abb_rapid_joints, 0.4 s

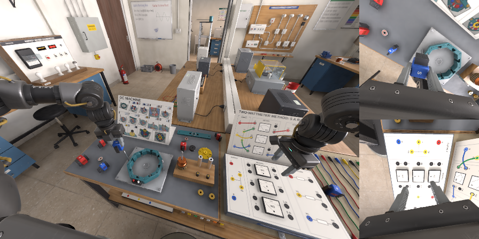R joints 121 46 -125 121 -69 12 -120, 453 -331 243, 1 0 -100, 98 18 1, 56. L joints 114 56 -124 115 -73 6 -17, 452 405 198, 0 1 -100, 29 -96 -1, 38. Torso joints 786. Base. Camera 134 17 692, 75 15 -65, 19 -98 0
T_ROB_R: MoveAbsJ [120.9,46.3,-125.0,121.0,-69.1,11.7,-119.9], vmax, fine, tool0;
T_ROB_R: g_MoveTo 55.9;
T_ROB_L: MoveAbsJ [114.1,56.0,-123.9,115.1,-72.6,5.9,-17.2], vmax, fine, tool0;
T_ROB_L: g_MoveTo 37.7;
Set_torso [786.5];
Set_base [0.0,0.0,0.0];

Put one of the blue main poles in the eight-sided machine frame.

T_ROB_R: MoveAbsJ [119.3,52.5,-128.2,114.8,-69.8,9.8,-95.5], vmax, fine, tool0;
T_ROB_L: MoveAbsJ [110.4,50.2,-123.4,125.7,-68.5,0.4,-35.9], vmax, fine, tool0;
T_ROB_L: g_MoveTo 27.7;
